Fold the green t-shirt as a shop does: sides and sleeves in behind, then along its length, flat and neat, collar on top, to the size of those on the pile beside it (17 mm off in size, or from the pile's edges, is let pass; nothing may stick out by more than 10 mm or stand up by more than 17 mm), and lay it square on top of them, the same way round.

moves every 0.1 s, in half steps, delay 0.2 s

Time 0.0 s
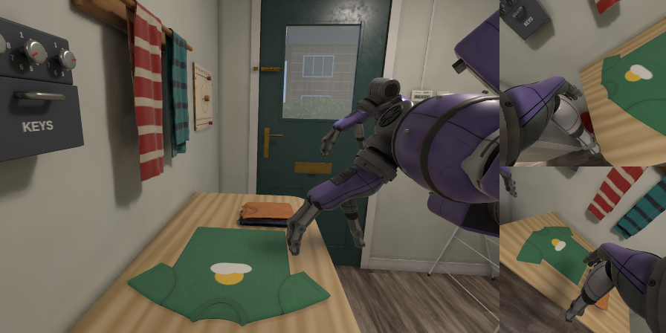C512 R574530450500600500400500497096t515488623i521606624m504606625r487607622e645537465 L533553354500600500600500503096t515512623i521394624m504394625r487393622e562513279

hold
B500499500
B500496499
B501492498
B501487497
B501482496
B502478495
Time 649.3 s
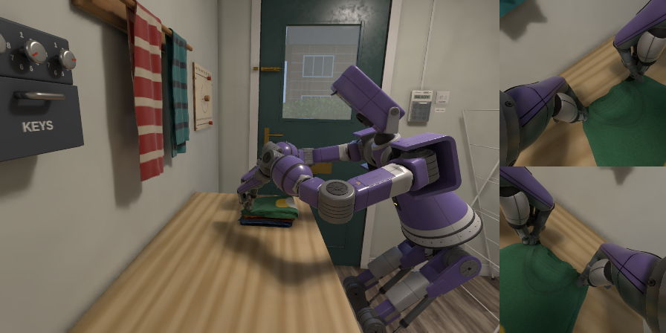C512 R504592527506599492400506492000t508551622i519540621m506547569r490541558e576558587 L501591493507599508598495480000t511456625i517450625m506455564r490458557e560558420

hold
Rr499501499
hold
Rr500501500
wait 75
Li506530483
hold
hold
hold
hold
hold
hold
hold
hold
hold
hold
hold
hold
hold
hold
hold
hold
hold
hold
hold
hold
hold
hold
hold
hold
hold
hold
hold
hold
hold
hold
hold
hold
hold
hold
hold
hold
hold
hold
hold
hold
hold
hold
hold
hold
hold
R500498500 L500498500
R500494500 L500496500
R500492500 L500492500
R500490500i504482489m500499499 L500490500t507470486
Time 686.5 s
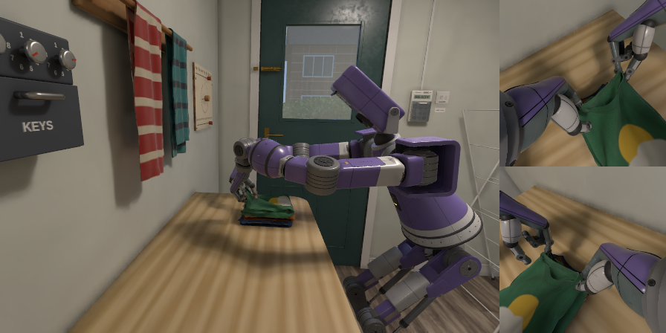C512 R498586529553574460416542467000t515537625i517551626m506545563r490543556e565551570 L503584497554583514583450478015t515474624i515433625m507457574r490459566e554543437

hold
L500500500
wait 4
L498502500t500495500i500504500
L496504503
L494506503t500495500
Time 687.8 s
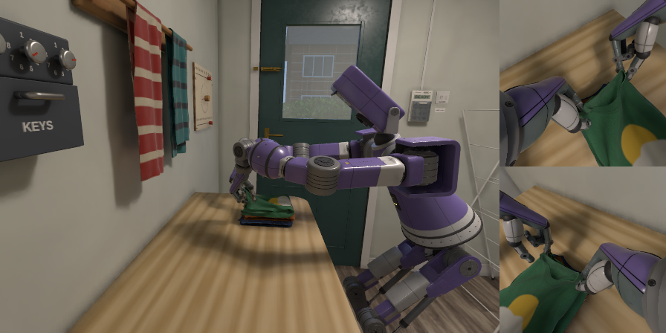C512 R498586529553574460416542467000t515537625i517551626m506545563r490543556e565551570 L502585496554583514584450477007t515468624i515437625m507457574r490459566e554544436

L494504503t500496500i501504500
L496502501t499496500i500504500
L496502501t499496500i500504500
L496502501t500496500i500504500
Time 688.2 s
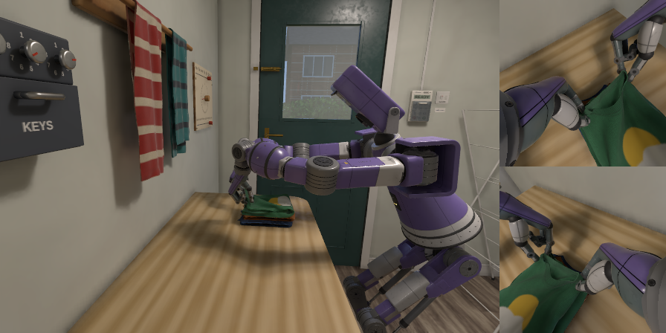C512 R498586529553574460416542467000t515537625i517551626m506545563r490543556e565551570 L501586497554583514584450478000t515463624i516442625m507457574r490459566e553544438

Lt500495500i500504500
Lt500494500i500505500
Lt500493499i501506499
Lt500493499i501507498
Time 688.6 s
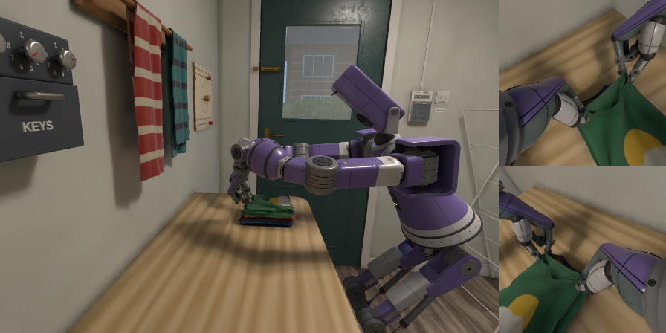C512 R498586529553574460416542467000t515537625i517551626m506545563r490543556e565551570 L500587497554583514584450477000t515460625i516445626m507457574r490459566e553544439

Lt501494498
Lt501489496i502512496m500500498r500500498
Lt502483494i503517494m500500497r500500497
Li503517494m500500497
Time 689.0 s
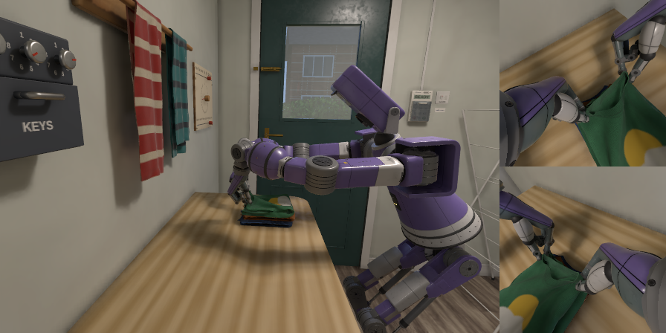C512 R498586529553574460416542467000t515537625i517551626m506545563r490543556e565551570 L500587497554583514584450478000t514459626i516445626m507457574r490459566e553544439

Lm500500497r500500497
Lm500500497r500500497
Lm500500497
L498500500m500500497r500499497
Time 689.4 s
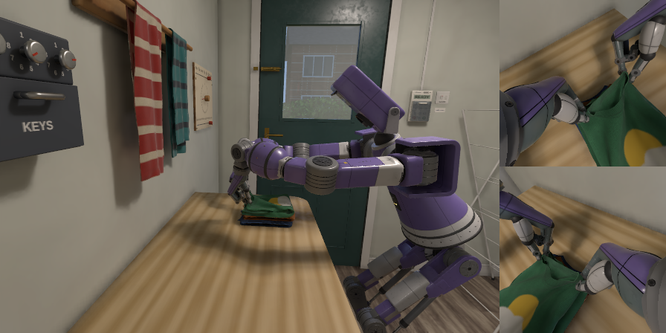C512 R498586529553574460416542467000t515537625i517551626m506545563r490543556e565551570 L500587497554583514584450478000t514459626i516446626m507457570r490459562e553544439

L496498499m500500497
L496498499m500500497r500499497
L496498501m500500497
L494498501m500499498r500499498
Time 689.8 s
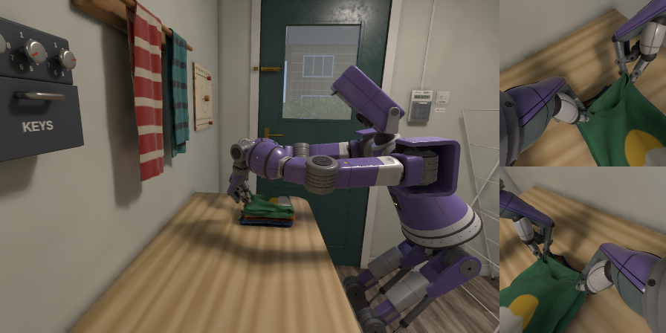C512 R498586529553574460416542467000t515537625i517551626m506545563r490543556e565551570 L500587497554583514584450478000t514459626i516446626m507456566r490458559e553544439

L492498500m500499498
L494498499m500499499r500499499
L494498499
L494498501
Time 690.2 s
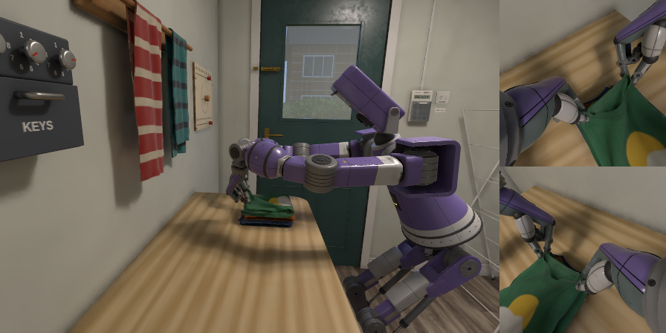C512 R498586529553574460416542467000t515537625i517551626m506545563r490543556e565551570 L498586497554583514584450478000t514459626i516446626m507455563r490457556e553543440

L494498501
L496498499
L496498499
hold
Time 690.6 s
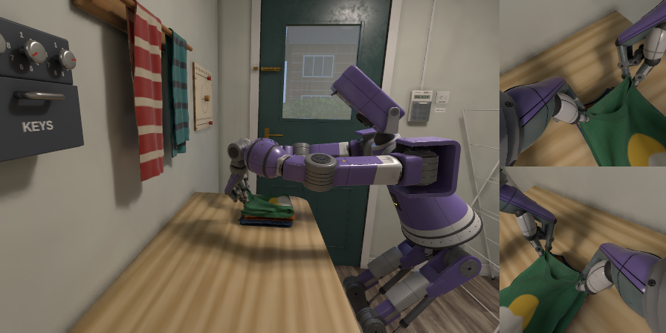C512 R498586529553574460416542467000t515537625i517551626m506545563r490543556e565551570 L497586497554583514584450478000t514459626i516446626m507455563r490457556e553543442

hold
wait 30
L498498500
hold
L496498501
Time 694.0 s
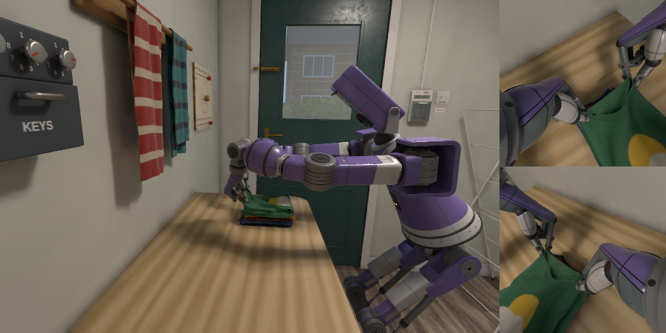C512 R498586529553574460416542467000t515537625i517551626m506545563r490543556e565551570 L497586497554583514584450478000t514459626i516446626m507455563r490457556e553542443

R502498500 L496500501
L494498501
L494498499
L494498499
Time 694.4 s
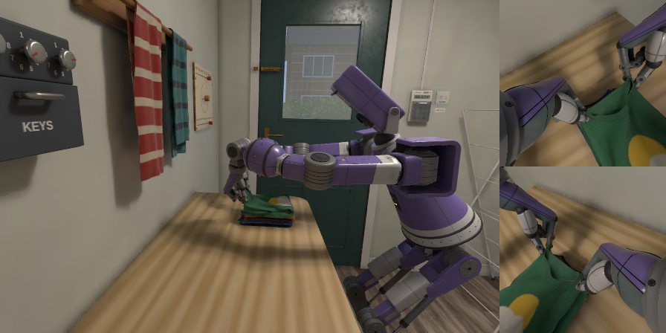C512 R499586529553574460416542467000t515537625i517551626m506545563r490543556e565551570 L496585497554583514584450478000t514459626i516446626m507455563r490457556e553542444

R502498500 L494500499
L494500501
L494498501
R500500502 L496498501
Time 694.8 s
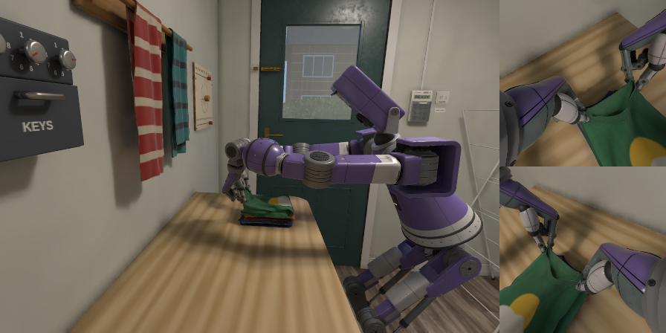C512 R499586529553574460416542467000t515537625i517551626m506545563r490543556e565551570 L495585497554583514584450478000t514459626i516446626m507455563r490457556e553541446

L496500501
hold
hold
hold
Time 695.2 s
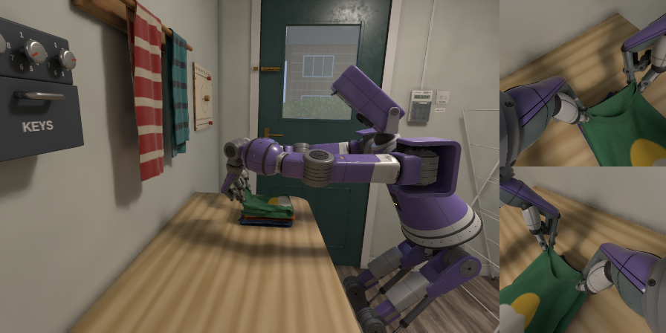C512 R499586529553574460416543467000t515537625i517551626m506545563r490543556e566551571 L494585497554583514584450478000t514459626i516446626m507455563r490457556e553541447

hold
R500502500502500500500 L500502500
R502504500504502499500 L502504500
R502506500504502499500 L502506500498500498500
R502506500504502499500 L502506500
R502506500506502499500 L502506502
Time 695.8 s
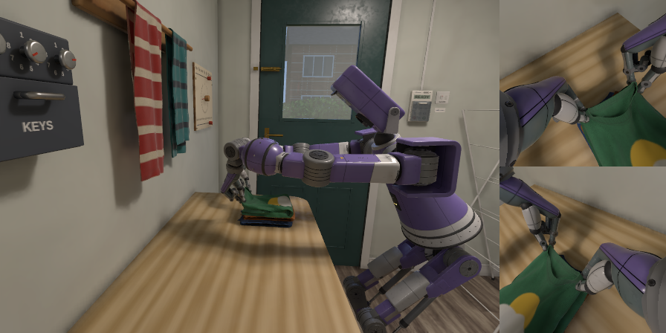C512 R499586529553575460416543468000t515537625i517551626m506545563r490543556e566551571 L494585497554583514584450478000t514459626i516446626m507455563r490457556e553541447

R502506500506502499500 L502506500498498500500
R502506500506502499500 L502506500498498498500
R502506500506502499500 L502506502498498498500
R502508500506502501500 L504508501
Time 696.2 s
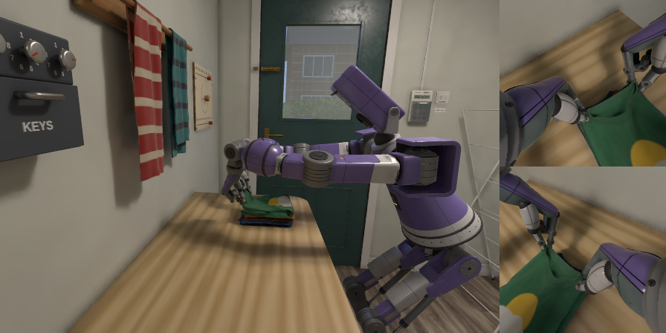C512 R500588529553576462416545470000t515537625i517551626m506545563r490543556e566551571 L494586497554583513583449479000t514459626i516446626m507455563r490457556e553541448

R502506500506502501500 L504506499496498501500
R502506500506502499500 L502506500
R502506500 L502504502498500498500
R502506500504500499500 L502506502498500498500
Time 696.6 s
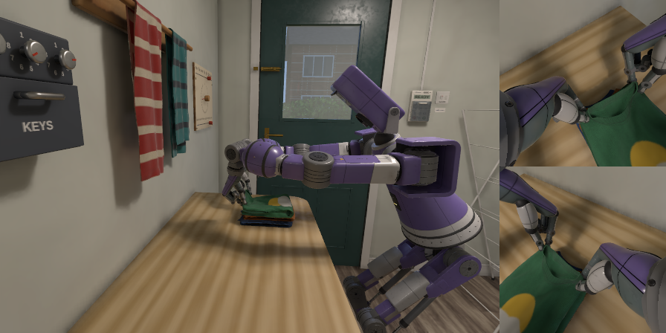C512 R500589529553577465415546474000t515537625i517551626m506545563r490543556e566552572 L495588497554583512583448481000t514459626i516446626m507455563r490457556e553542447

R502506500506502499500 L502506500
R500504500 L502506500498498500500
R500504500504500499500
L500502500
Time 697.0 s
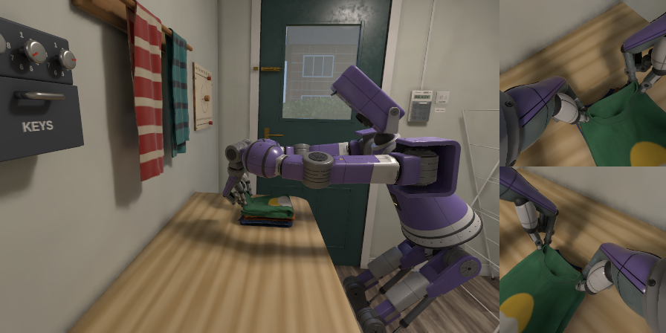C512 R500590529553578467415548476000t515537625i517551626m506545563r490543556e566552572 L495589497555583511583448482000t514459626i516446626m507455563r490457556e553542448

R502502500502500500500 L500502500500500498500
R502502500502502500500
hold
L500500500
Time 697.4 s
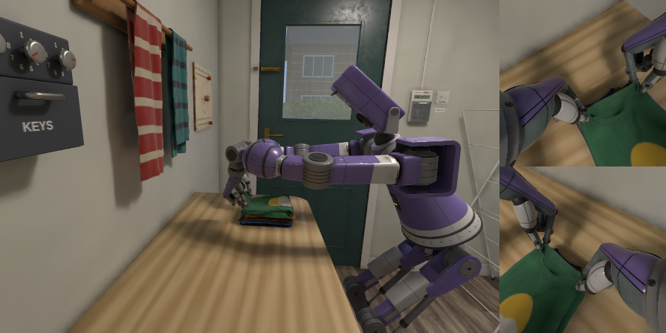C512 R501591529554578469416549477000t515537625i517551626m506545563r490543556e566552571 L495590497555583511583447483000t514459626i516446626m507455563r490457556e553543448

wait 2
R500498502t501513495i502490496m500500501r500500501 L502500500t501486495i502514495m500500501
R502498502t500504498i500500499m500499505r500499504 L504498499t501497498i500503498m500501505r500502504
R504496501t500493499i498514501m500501507r500499505 L504496499t501510499i499490500m500500506r500503507
Rt500489500i498517501m500499509r500497507 L504496499t501514499i499486499m500502508r500501506
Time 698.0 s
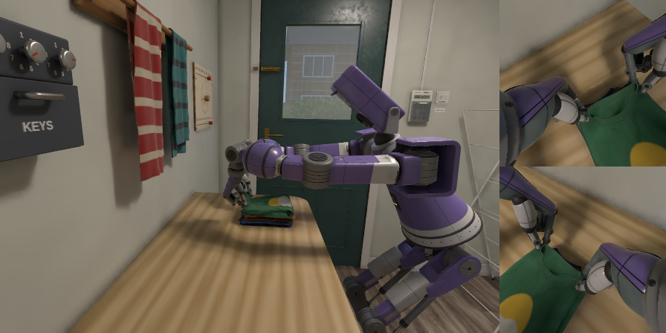C512 R501591529553578469415549478000t515537625i517552626m506545563r490543556e566552571 L496590497555583511583447483000t514460626i516446626m507455563r490457556e553543448

R502498502t500488500i499514500r500498507 L504496499t501514499i499486499m500500506r500500506
R504498501t500494500i500506499m500499504r500499505 Lt500508500i500493500m500501504r500500504
R504496501i500501499 L504498499t500502500i500498500
R502496502 L504496499m499500501
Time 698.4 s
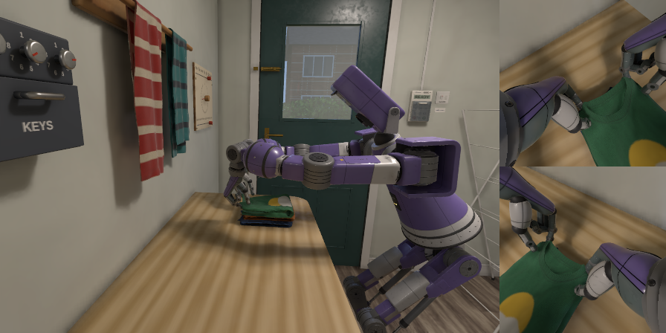C512 R501590529553579469415549478012t515528625i515566626m506544573r490540564e566552572 L497589497555583511583447483011t515472624i515434625m507457572r490459563e553543447

R502496502 L504496499
R504498501
R502498502 L500498500
R498500500 L498500498
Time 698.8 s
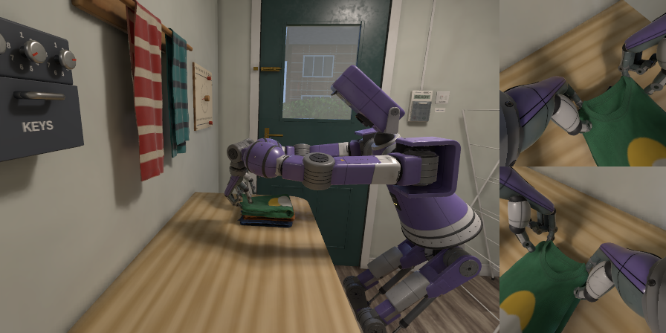C512 R502590530553579469415549478014t515526624i515567625m506544574r490540566e567552573 L497588497555583511583447483014t515474624i516432625m506457574r490459566e553543446

R494500499500500502500 L496500499500500502500
R492500500501502504500 L494500499
R490500502501502504500 L492500500501500504500
R488500502501502504500 L492500500501500504500
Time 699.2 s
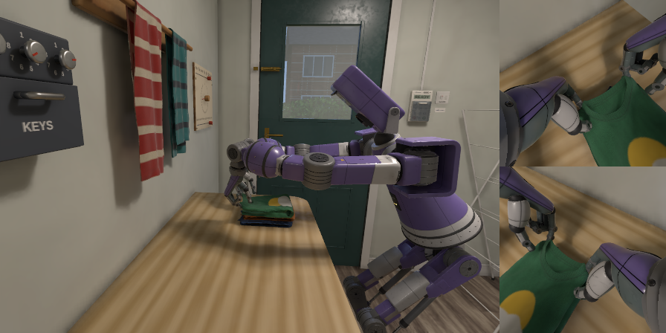C512 R502590530553579469415548478014t515526624i515567625m506544574r490540566e567552573 L497588497555583511583447483014t515474624i516432625m506457574r490459566e553543446

R488500500503502504500 L491500498499500506500
R488500502503502506500 L489500498501500506500
R488500502503502507500 L489500498501500506500
R489500504503502507500 L492500500501500506500
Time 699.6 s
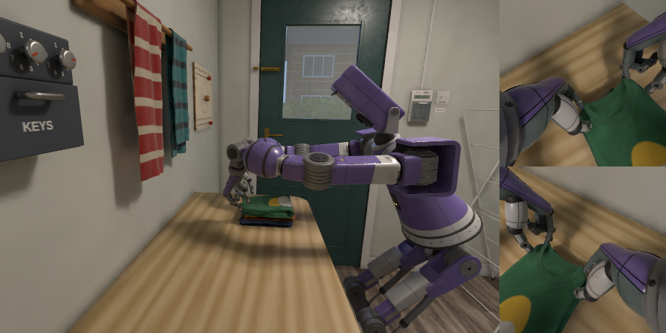C512 R499590530550580469414546480014t515526624i515567625m506544574r490540566e566551573 L495588497552584511585450483014t515474624i516432625m506457574r490459566e553543446

R491500504503502507500 L494500499502500508500
R493498503503502507500 L493500497502500508500
R492498502503502507500 L493498497502500508500
R490494502503502507500 L495496497502500510500
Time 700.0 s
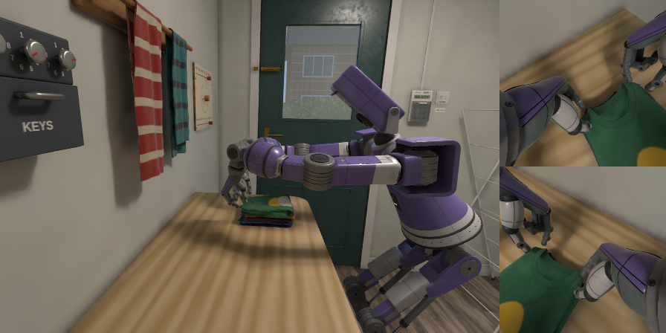C512 R497590531546584470411542482014t515526624i515567625m506544574r490540566e567551573 L493588496548587512587454482014t515474624i516432625m506457574r490459566e553543444

R493490503504502509500 L495492497502500510500
R493486505504502509500e505488515 L495488495500500510500
R495482505506502511500e505488515 L497482494500500512500e501488475
R495478505506502511500e505490513 L499480494500500512500
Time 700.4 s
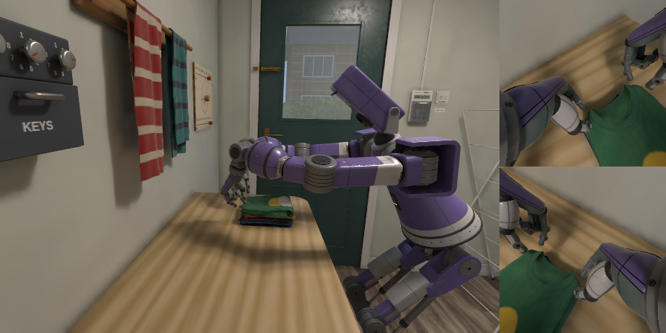C512 R495588531540587472408537485014t515526624i515567625m506544574r490540566e567551574 L492588496542590513590460482014t515474624i516432625m506457574r490459566e553543440

R494478503506500511500 L498480492500502512500
R495480505506500511500 L497482493500502512500
R497482505506502509500 L497482496500500510500
R499484504503502507500 L499486496500500508500
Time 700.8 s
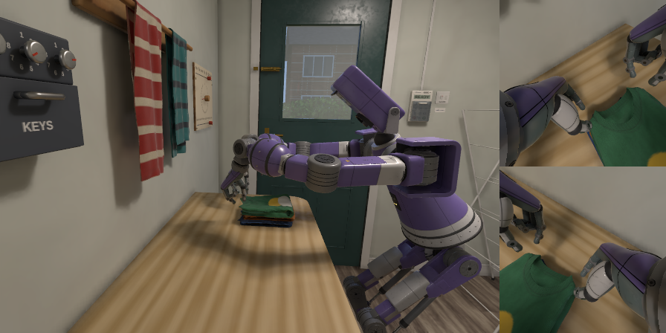C512 R493584533533591475406530487014t515526624i515567625m506544574r490540566e568549577 L491584494534593512593468481014t515474624i516432625m506457574r490459566e554542435

R498486502503500506500 L501490496501500506500
R498490502503500504500 L499492496501500506500
L500496498
hold
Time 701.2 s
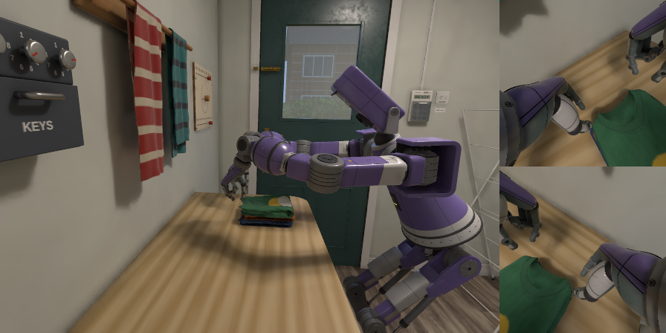C512 R493581534527594478404525489014t515526624i515567625m506544574r490540566e569547579 L490581493528595512595474481014t515474624i516432625m506457574r490459566e554541432

hold
hold
hold
Lt514494500i499492501m500500505r500501501
Lt538477492i500465497m499489532r500500518
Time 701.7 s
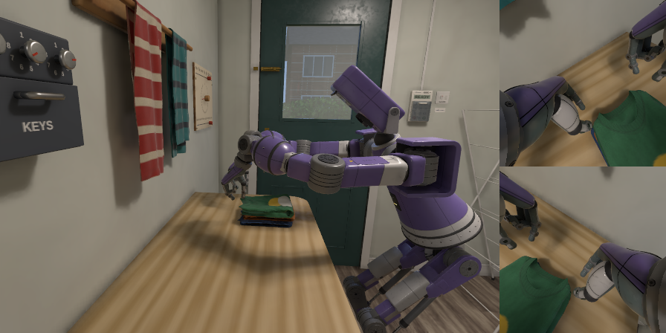C512 R493581534527594479404525489014t515526624i515567625m506544574r490540566e569547579 L490580493527596513595476481014t515474624i516432625m506457574r490459566e554541431

Lt549458477i505440484m498446551r497477546
Lt535445462i510440474m498402528r494426547
Lt503443456i509462476m500404492r493400512
Lt486461470i507484486r496423484
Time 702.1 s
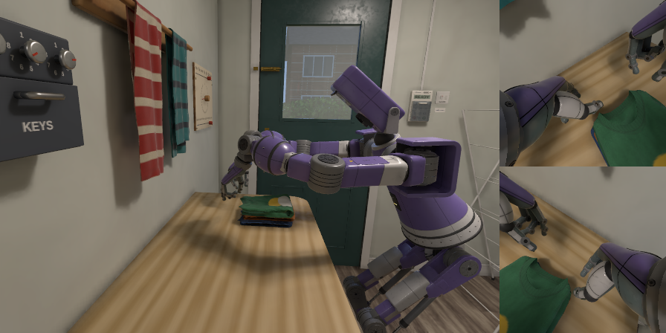C512 R493581534527594479404525489014t515526624i515567625m506544574r490540566e569547579 L490580493527596513595476481024t562444611i518384618m504426622r488450603e555541431

Lt488482487i503494494
Lt493495497r500490490
Ri500501500 Lt498499500
Rt515505500i499512501m500499504r500500501 Lt497499501m500499499
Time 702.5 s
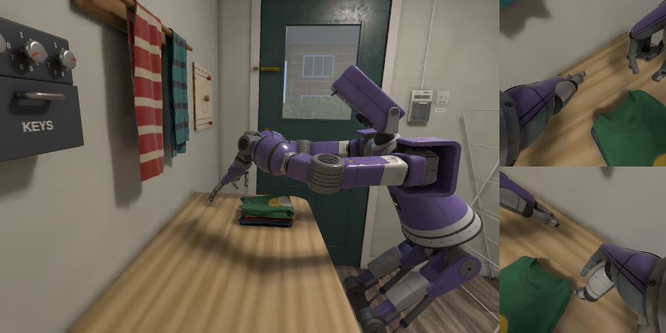C512 R493581534527594479404525489014t515526624i515567625m506544574r490540566e569547579 L490580493527596513595476481029t558397574i526357598m504348603r483358600e555541431

Rt539523492i501537497m499509530r500499515 Lt497499501
Rt549542477i506559484m497551551r497525547 Lt499500500
Rt535556462i510558473m498596530r493577547 Lt499500500
Rt502557457i509537477m499594498r493597517 Lt498499500
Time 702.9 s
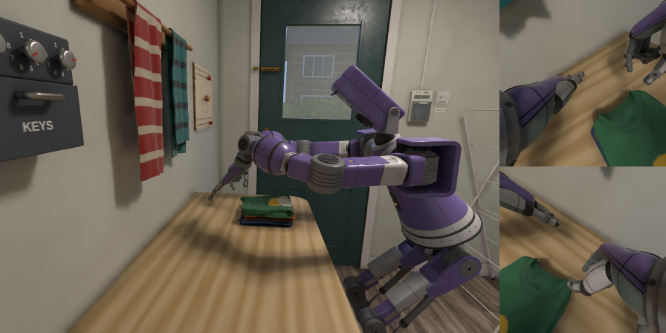C512 R493581534527594479404525489016t544539622i515593625m505546595r490538577e569547579 L490580493527596513595476481029t555396575i526357597m504347602r483355597e555541431

Rt488539469i506515487r496578482 Lt501500500
Rt489517486i503505494 Lt501500500
Rt493504498m501508492 Lt499500500
R500500500500500502500r500503497 Lt499500500
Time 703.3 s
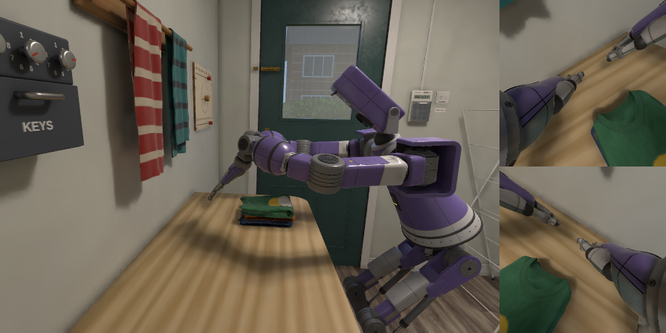C512 R493581534527594479404525489027t560602574i526641600m504647608r483639604e569547579 L490580493527596513595476481029t555396575i526357597m504347602r483355597e555541431

R504500501501498504500t498501501i500501499 L506500497500504502500t501500500
R511500504503494504500 L511502494499506504500
R517500505503490507500 L517504491499510506500t501500500
R523502504504488509500 L522504490498512509500
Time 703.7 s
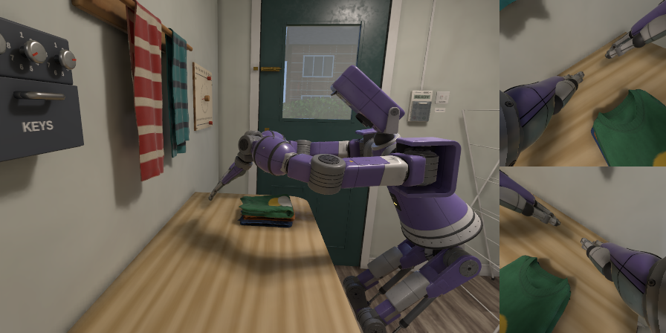C512 R493581534525595479403523488030t556604575i527643597m505653602r483645598e569548580 L491580493526596512595477479029t555396575i526357597m504347602r483355597e555541430

R530504506504484511500 L530504486498516511500
R534504508505482513500 L533504483498520513500t501500500
R536504509505480515500 L537506481499522515500
R536504507505478515500 L537508481499522516500
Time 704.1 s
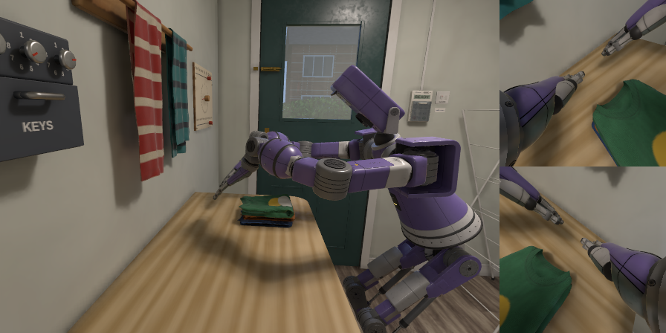C512 R498581535520597485404516479030t556604575i527643596m505653602r483645598e573550585 L496581490520598508594483470030t556396575i526357597m504347602r483355597e557543423

R534504510505478515500 L535508481501522514500t499500500
R534504510503478516500 L533508481501522514500t498499500e525506452
R532504508503478514500 L531508482501522514500
R532506508503478514500 L531508482500524512500t500499500
